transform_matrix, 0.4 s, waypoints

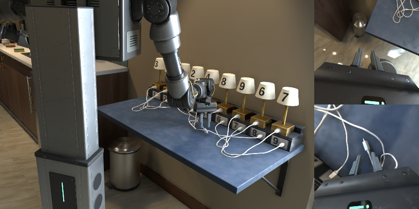R 468 -410 31, -17 -10 -98, -50 87 0, 28. L 410 332 200, 53 -22 -82, -39 -92 0, 25. Base. Camera -891 -546 604, 91 26 -33, 29 -96 3
right matrix: -0.851 -0.497 -0.168 0.468 -0.488 0.868 -0.095 -0.410 0.193 0.001 -0.981 0.031; gripper: 0.028
left matrix: 0.757 -0.388 0.527 0.410 -0.317 -0.922 -0.222 0.332 0.572 0.001 -0.821 0.200; gripper: 0.025
base: 0.000 0.000 0.000

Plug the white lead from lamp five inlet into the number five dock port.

right matrix: -0.780 -0.607 -0.153 0.438 -0.596 0.795 -0.117 -0.421 0.193 0.000 -0.981 0.017
left matrix: 0.757 -0.388 0.526 0.411 -0.317 -0.922 -0.222 0.332 0.571 0.001 -0.821 0.200
